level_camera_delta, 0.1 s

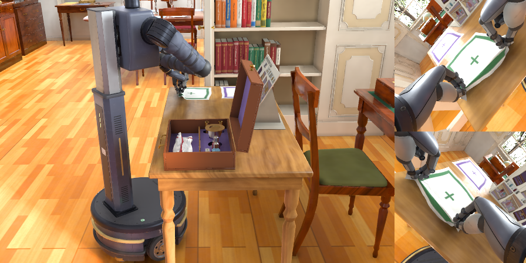R -115 706 2282, -1 100 0, 97 1 23, 0, tips 15 40 125, 25 49 125, 6 50 126, -10 43 56, -22 42 51. L -105 707 2455, 0 100 0, -94 0 34, 0, tips 18 -43 124, 23 -56 124, 7 -50 126, -10 -43 56, -22 -42 51. Base. Camera 742, -1 39 92, 100 2 0

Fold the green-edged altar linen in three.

R510489499t501514495i497493497m499494497r500500500l501499501 L510488500500500500501t498490496i500501499m499507497r500500501l500500500 B500500500
